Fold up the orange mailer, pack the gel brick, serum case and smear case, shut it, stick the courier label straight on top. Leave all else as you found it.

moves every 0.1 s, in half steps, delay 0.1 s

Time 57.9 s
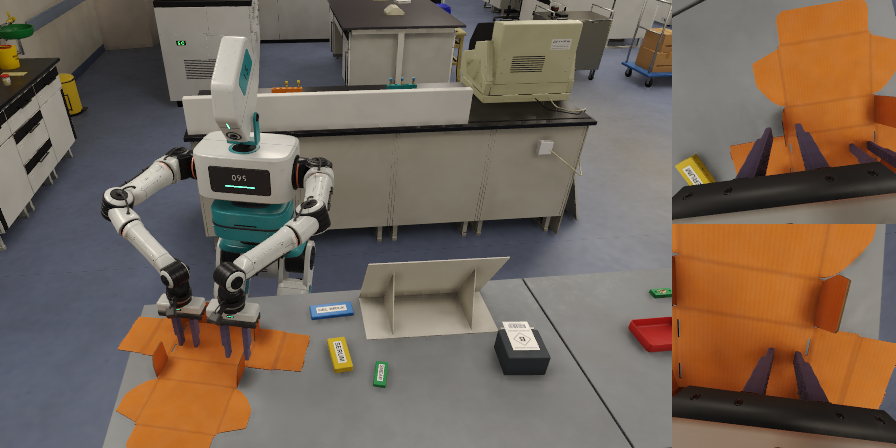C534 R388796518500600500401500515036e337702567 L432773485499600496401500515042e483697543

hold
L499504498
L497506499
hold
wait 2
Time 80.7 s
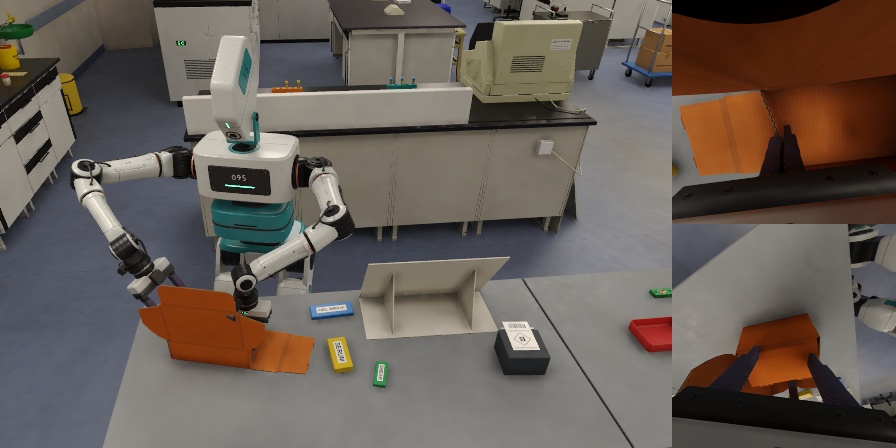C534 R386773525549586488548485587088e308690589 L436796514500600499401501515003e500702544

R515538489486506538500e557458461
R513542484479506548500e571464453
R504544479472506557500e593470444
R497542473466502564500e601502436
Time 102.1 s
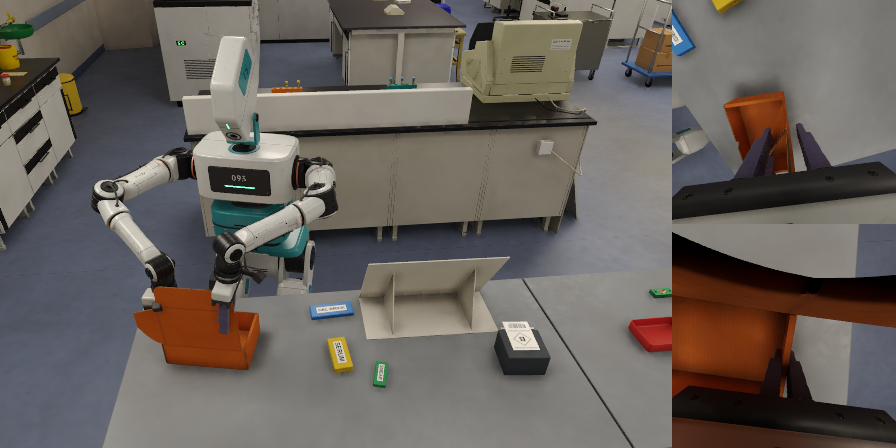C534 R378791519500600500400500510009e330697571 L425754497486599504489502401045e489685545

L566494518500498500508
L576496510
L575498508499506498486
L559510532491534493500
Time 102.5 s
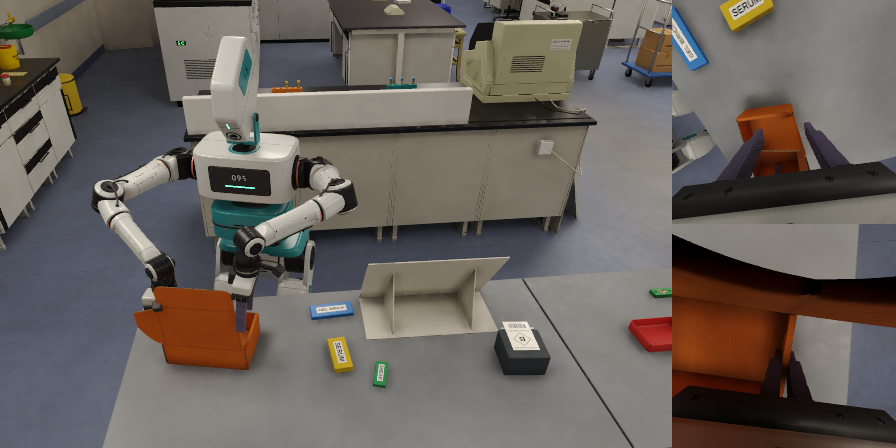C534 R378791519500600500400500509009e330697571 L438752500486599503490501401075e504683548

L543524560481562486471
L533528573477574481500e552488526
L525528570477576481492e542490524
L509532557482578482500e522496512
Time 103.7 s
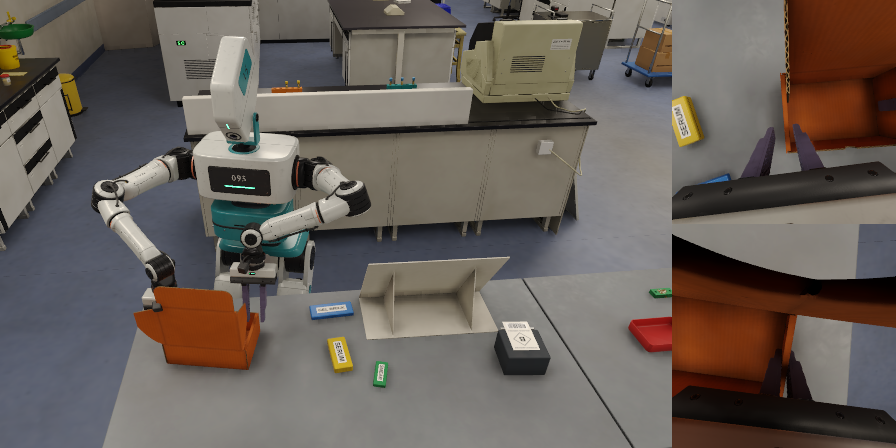C534 R378791519500600500400500509009e330697571 L439777522498597475400500507034e510687549

L498560501500502500475
L500530500
L502510499
hold
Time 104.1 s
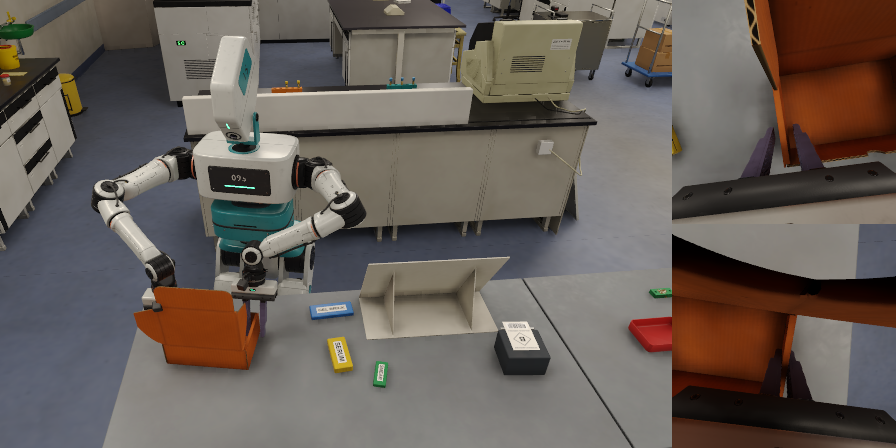C534 R378791519500600500400500509009e330697571 L438790522497597475401500511034e507693547

L500500500
hold
L500500500500500500497
hold
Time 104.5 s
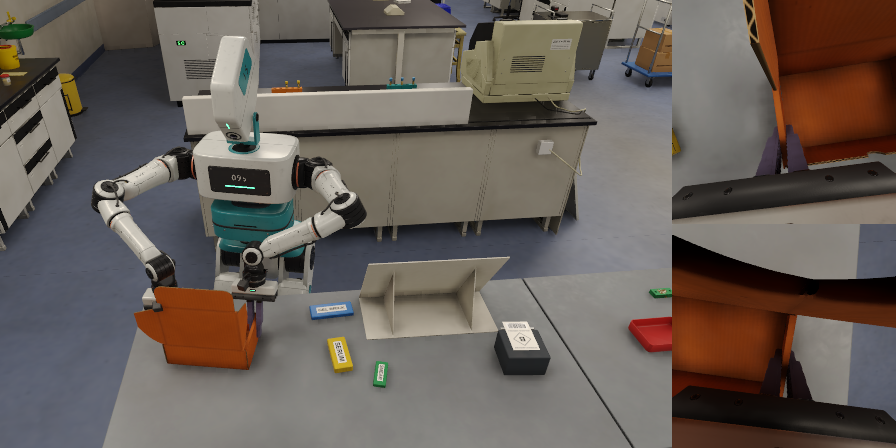C534 R379791519500600500400500509009e330697571 L438791522497597474401500511009e508693547

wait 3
L500504500
L500506500
hold
hold
R500506500500500500513
R499506498
hold
R499498498
R501454497
R498406496500504500500
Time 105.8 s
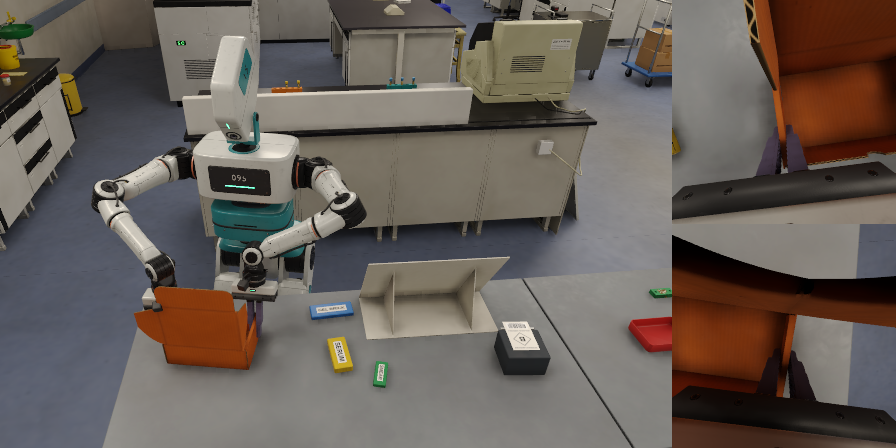C534 R379791519500600500400500509022e330697571 L438791522497597474401500511009e508693547

R483390496497522499500
R463398494495542493500
R440416491492564490500e448456546
R422432485489582489500e444460554
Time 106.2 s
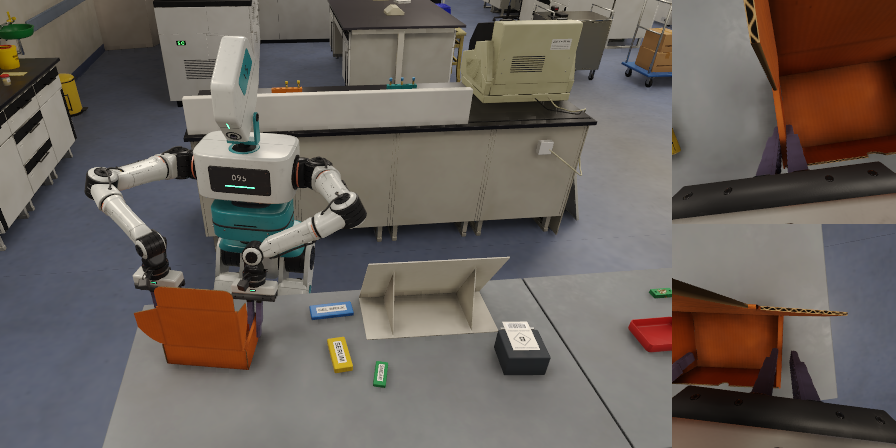C534 R375769518502600497403503525022e325687575 L438791522497597474401500511009e508693547

R425444475490590487500
R433454463491590484500
R454470441492590482500
R475484419495588478500
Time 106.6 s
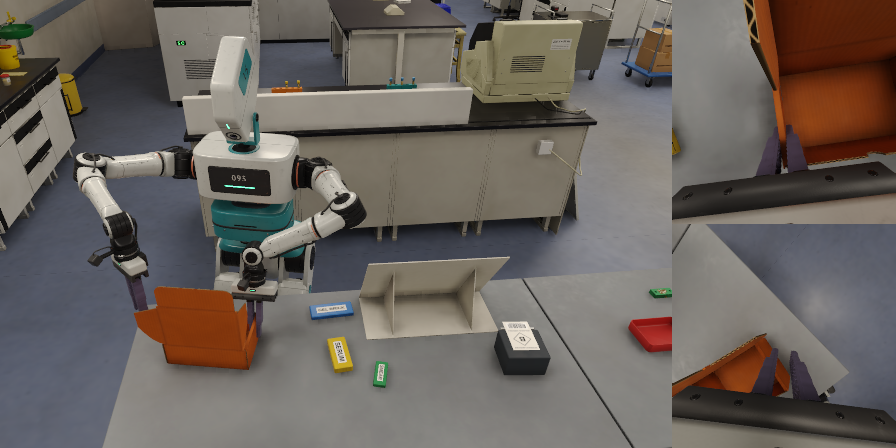C534 R359756513507599486439515578022e315681585 L438791522497597474401500511009e508694547

R492492408497586477500
R504496412497580477500
R527502441501552487500e546504466
R545506477502520495500e540494472
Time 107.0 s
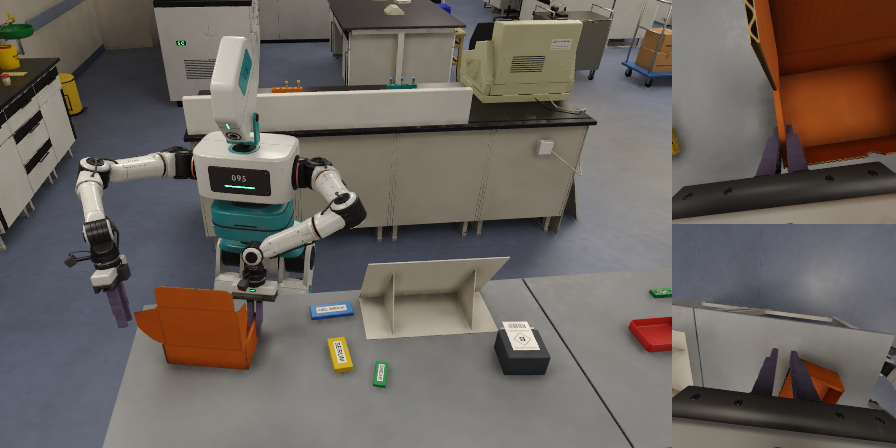C534 R356753495512597478501522598022e321684579 L438791522497597474401500511009e508694547

R538506514e504490500
R520502542500498500523
R513498547508498499500
R519498535517500499538
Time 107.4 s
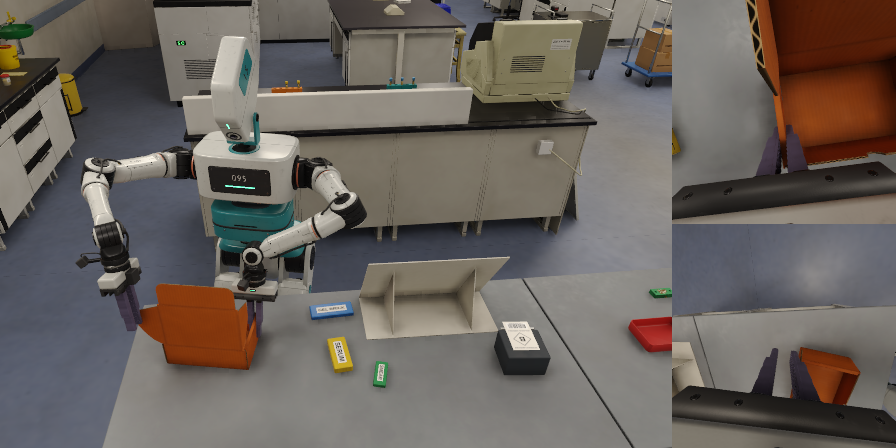C534 R363754496512597478511520597022e323682578 L438791522497597474401500511009e508694547

R532500524523500499500
R537502517523500497539 L502506499500498500500
R545500509523498497500
R549500503521498498500
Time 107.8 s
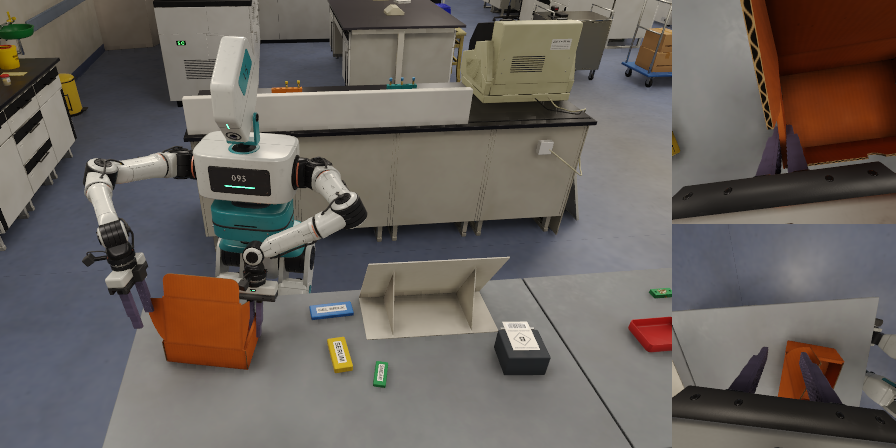C534 R368754502513599492511506599065e328682575 L438791522496597474401499511009e508694547

R554500504514500496500
R551500503506500498481
R546498500
R543500495500500500466
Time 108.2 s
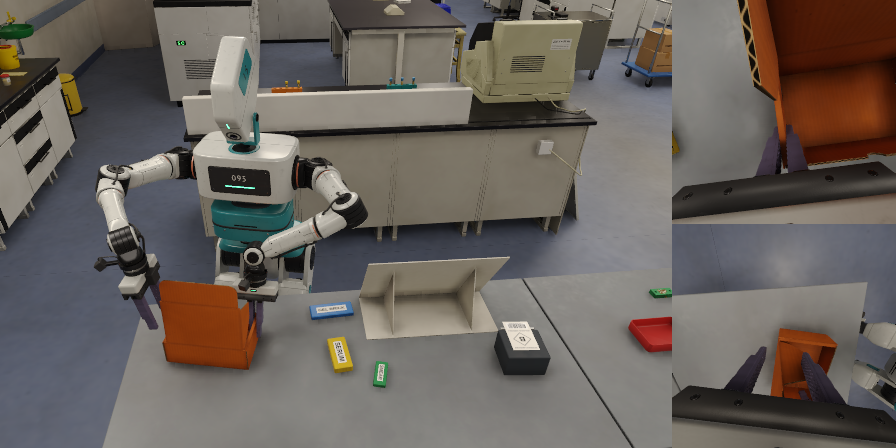C534 R378754503514599503510496599065e338684569 L438791522496597474401499510009e509694547

R537502489
R529504486499502498486
R522502484
R518502486500500500491
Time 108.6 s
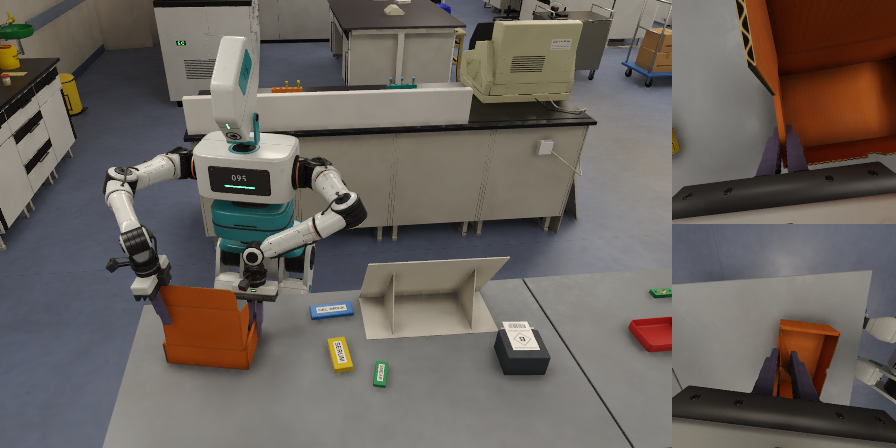C534 R385754501514599502511496599018e344685567 L438791522497597474400499510009e508694547

R514504488500498500500
R512506493
hold
R509506501502500499514
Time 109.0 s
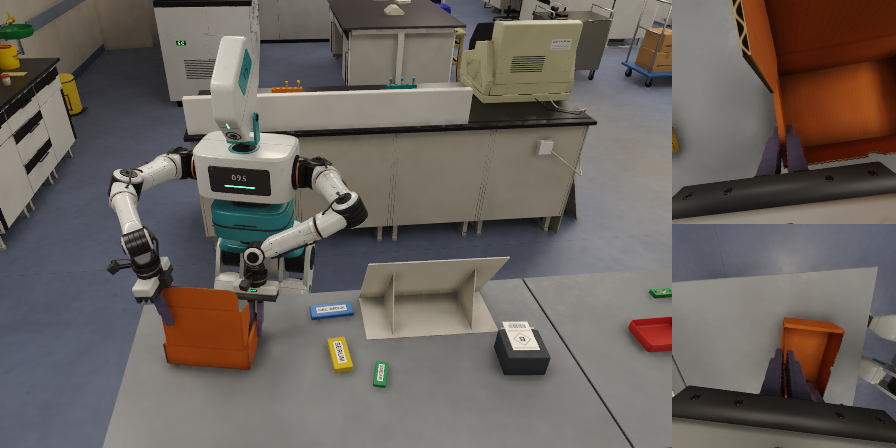C534 R387753498514599502511497599008e348686566 L439791522497597474400499509009e509694547

hold
R505506507502500499537
R496504517
R477498523500500500538
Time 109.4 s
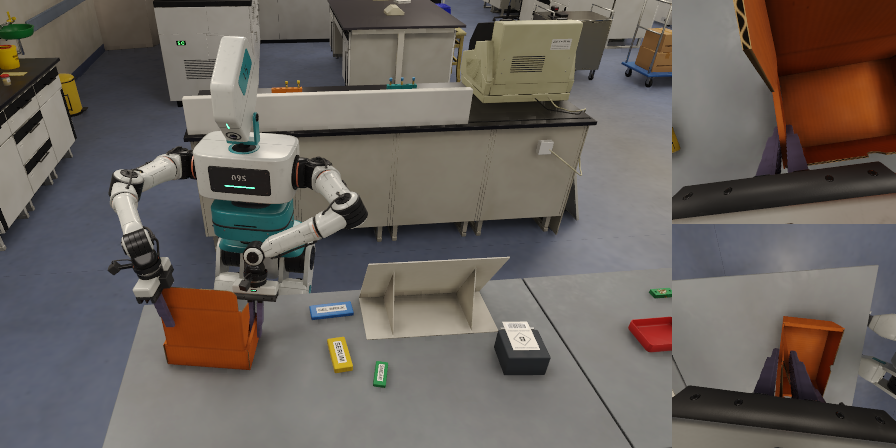C534 R388754499514599502511496599030e348686566 L439791522497597474400499509009e508694547

R458494528500500500500 L498506501
R439494530500500500508e440478527
R428496524e441486529
R427496517e450494525
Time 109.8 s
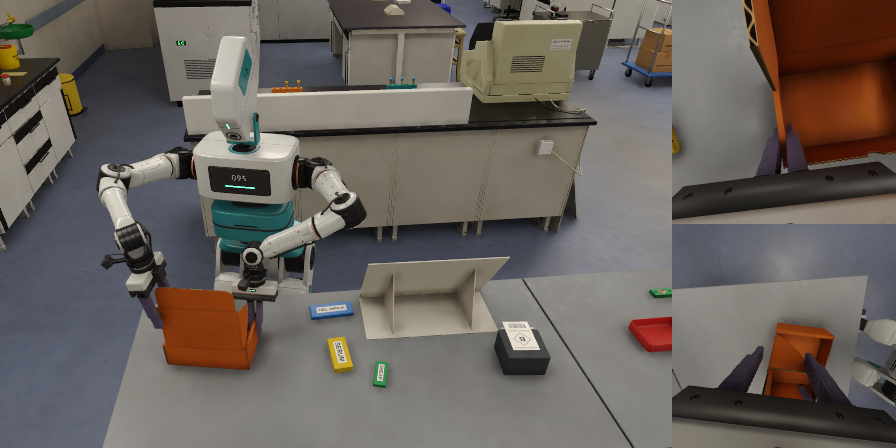C534 R379753505514599502511497599075e336682571 L438791522497597474400500510009e508694547

R454498510e471500514
hold
hold
R500500500
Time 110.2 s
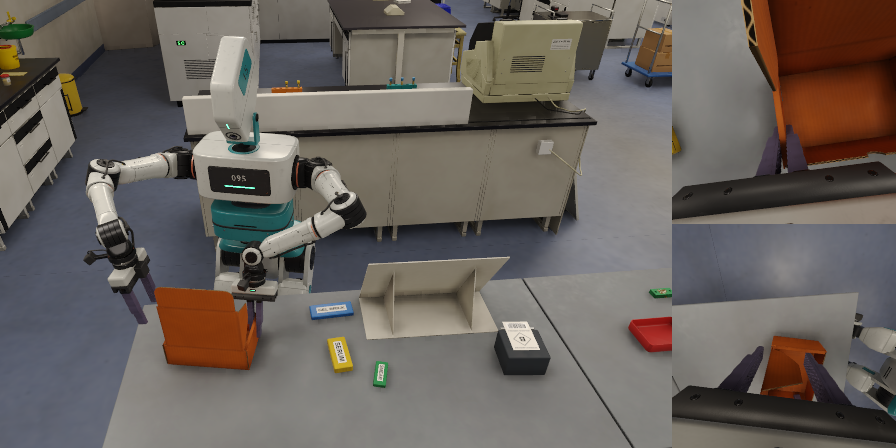C534 R369752507515599502511497599075e329682574 L438791522497597474400500510009e508694547

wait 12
L500500500
hold
hold
hold
R477512544499500509500 L500500500500500500515
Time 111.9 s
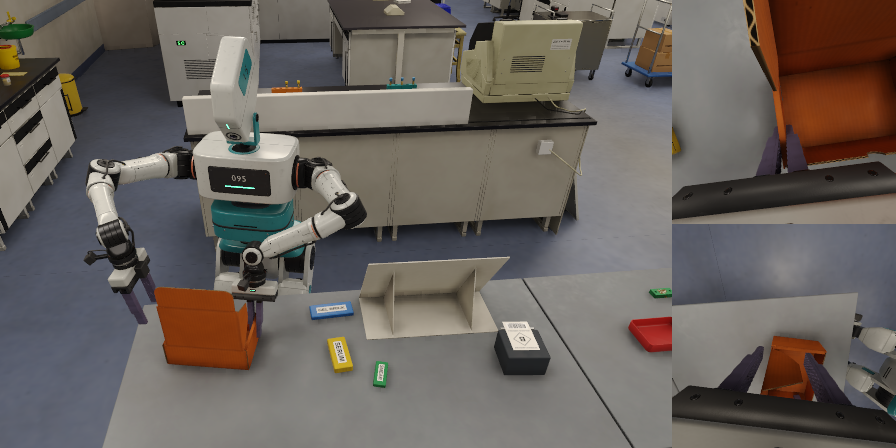C534 R369752507514599502511496599075e329682574 L438791522497597474401500510009e508694547

R456524588498498516495
R453526606496496517500
R462526607498492516477 L501494502
R482522612500482511500e447488559 L500460511
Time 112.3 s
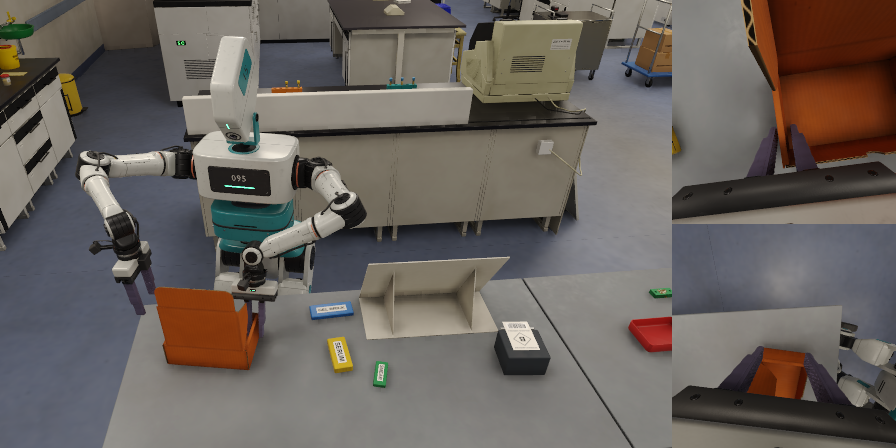C534 R362756522505600500509500600075e318678584 L438790522497597474401500510024e508693547

R496520614502474504475e452492557 L503424523500498500504
R505516617501468502500 L518410532500486500500
R510516617503466501479 L537420537500470500509
R511516615503466501500 L562450539502448499500
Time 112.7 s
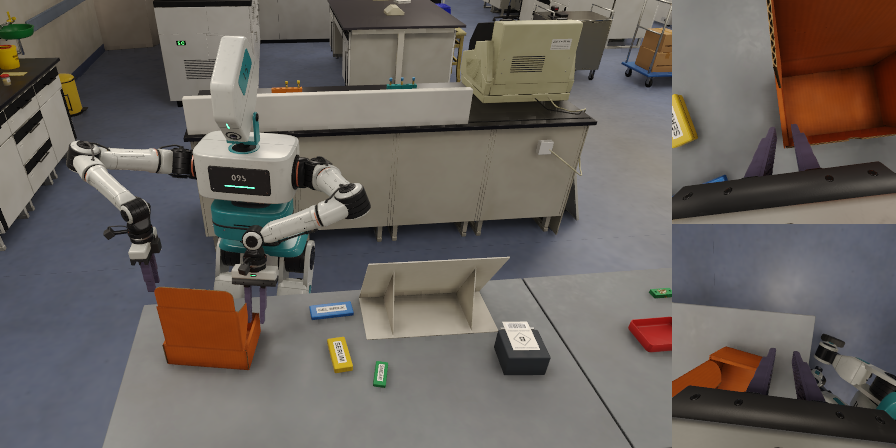C534 R361760547500600499491501600031e306677597 L440777526498596474400499506028e512686550

R511516610502468499490e470510547 L580480540502428499509
R510512591502474499500e479506537 L590498540502418499500
R506508567504480500500 L592502539502416499510
R503506533 L590504540502418499500e546500528
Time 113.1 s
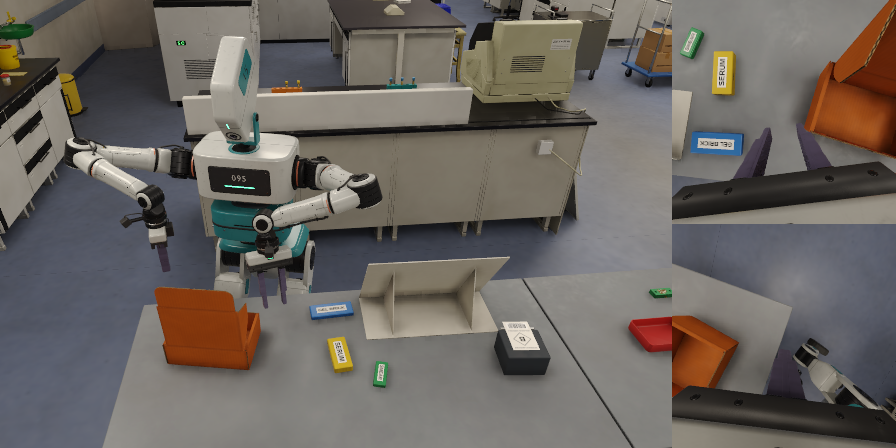C534 R363764570500600499469501595000e300679607 L456770535510597476409499459046e521682555

R500502511502496499500 L589506541502418499509e551502533
L589502541502418499500e557508539
R500500500 L588502544502418499509e560514544
L587504542502418499500e563518552
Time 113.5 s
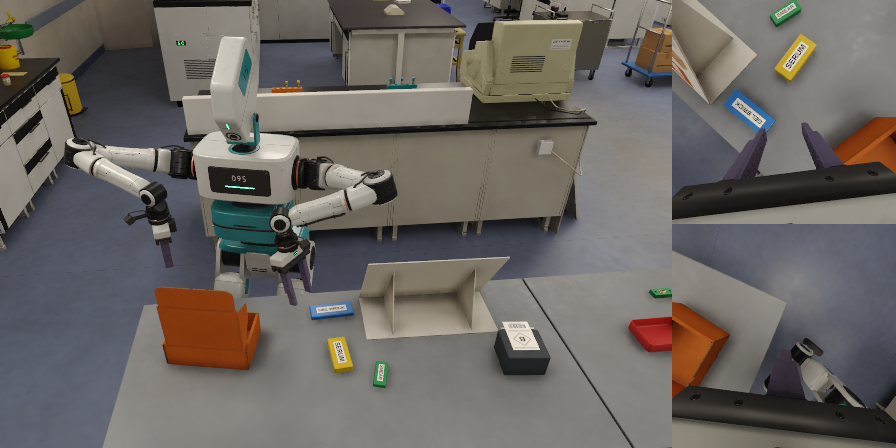C534 R363764574500600500464500593000e298680609 L475771544521597487450499413065e532683563

L582504541502422499505e563524558
L566502533500436500500e550522553
L547502524500454500500
L525500513501476497500
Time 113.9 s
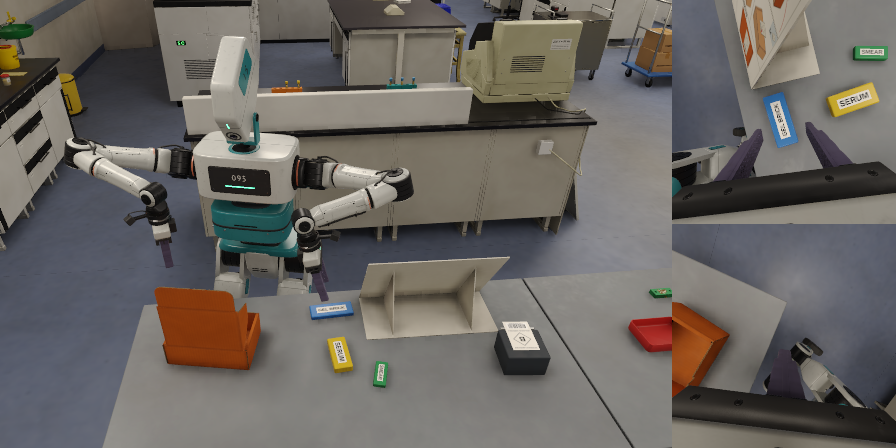C534 R363764574500600500464500593000e299680609 L492771552523597501505499400079e546688575

L509500505501492497500
hold
hold
L499500498
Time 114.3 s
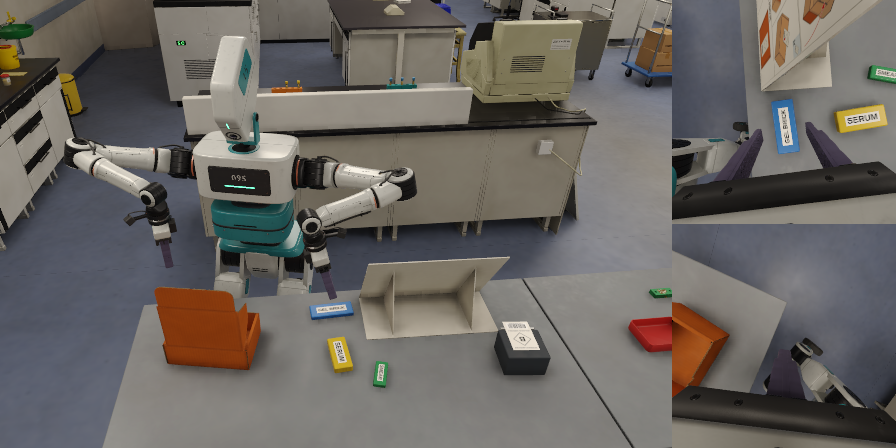C534 R363764574500600500464500593000e299680609 L496771554524597504516500401079e548690578

hold
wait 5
L502538499
L504576498e496536486
L504592498
